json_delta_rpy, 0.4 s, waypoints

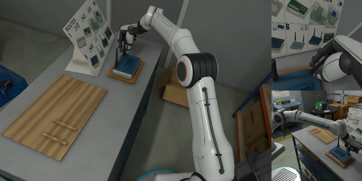R 286 -781 89, 14 7 -99, 50 -86 1, 0, tips 8 53 177, 36 74 178, 9 63 99, -14 59 89, -31 59 80. Camera 360 102 726, -14 -66 -74, -99 8 11

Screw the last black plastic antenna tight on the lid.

{"arm": {"position": {"x": 0.1, "y": 0.0, "z": 0.1}, "thumb": {"thumb_x": 11.2, "thumb_y": 6.9, "thumb_z": -1.1}, "index": {"index_x": -5.0, "index_y": -8.0, "index_z": -2.0}, "middle": {"middle_x": 0.0, "middle_y": -0.1, "middle_z": 0.0}, "ring": {"ring_x": 0.0, "ring_y": 0.0, "ring_z": 0.2}, "little": {"little_x": 0.9, "little_y": 0.1, "little_z": -0.9}}}
